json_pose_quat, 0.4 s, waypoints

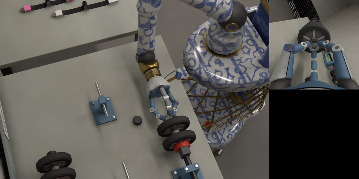R 409 241 86, 5 100 -1, 86 -4 50, 26, tips 0 -20 146, 17 11 146, -19 10 147. Base. Camera 810 806 1537, -20 -43 -88, -93 37 3
{"arm": {"position": [0.409, 0.241, 0.086], "rotation": [0.336, -0.368, -0.606, -0.620], "gripper": 0.026, "thumb": [0.000, -0.020, 0.146], "index": [0.017, 0.011, 0.146], "middle": [-0.019, 0.010, 0.147]}, "base": [0.000, 0.000, 0.000]}

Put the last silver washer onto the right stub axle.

{"arm": {"position": [0.408, 0.246, 0.085], "rotation": [0.336, -0.368, -0.607, -0.619], "gripper": 0.009, "thumb": [0.000, -0.010, 0.142], "index": [0.006, 0.003, 0.140], "middle": [-0.006, 0.004, 0.141]}}
